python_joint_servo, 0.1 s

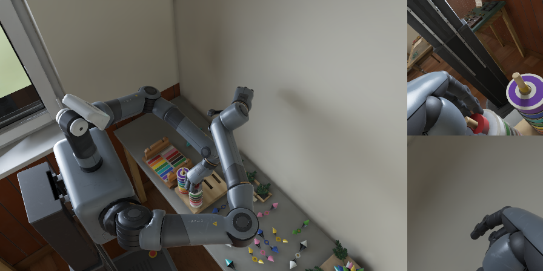R joints 77 49 -62 109 50 -45 46, 629 78 518, 33 30 -90, 65 62 44, 48, tips 17 2 124, 27 90 125, 6 44 75, -13 40 66. L joints 62 36 -73 101 106 -92 -102, 394 22 198, 0 0 -100, 100 6 0, 24, tips 16 -26 123, 25 -66 125, 6 -67 124, -14 -60 121. Torso joints 794. Camera 68 -662 1479, 29 55 -78, 88 -48 -1
right.servo_j([1.344, 0.861, -1.090, 1.895, 0.866, -0.779, 0.801])
right.gripper.move(0.048)
right.move_thumb(0.017, 0.002, 0.124)
right.move_index(0.027, 0.090, 0.125)
right.move_middle(0.006, 0.044, 0.075)
right.move_ring(-0.013, 0.040, 0.066)
left.servo_j([1.088, 0.625, -1.269, 1.761, 1.848, -1.612, -1.776])
left.gripper.move(0.024)
left.move_thumb(0.016, -0.026, 0.123)
left.move_index(0.025, -0.066, 0.125)
left.move_middle(0.006, -0.067, 0.124)
left.move_ring(-0.014, -0.060, 0.121)
torso.move(0.794)

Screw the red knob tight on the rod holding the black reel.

right.servo_j([1.345, 0.859, -1.091, 1.894, 0.866, -0.780, 0.802])
right.move_index(0.028, 0.091, 0.125)
right.move_ring(-0.013, 0.040, 0.067)
left.servo_j([1.045, 0.682, -1.237, 1.803, 1.847, -1.518, -1.633])
left.gripper.move(0.026)
left.move_thumb(0.016, -0.025, 0.123)
left.move_middle(0.006, -0.068, 0.124)
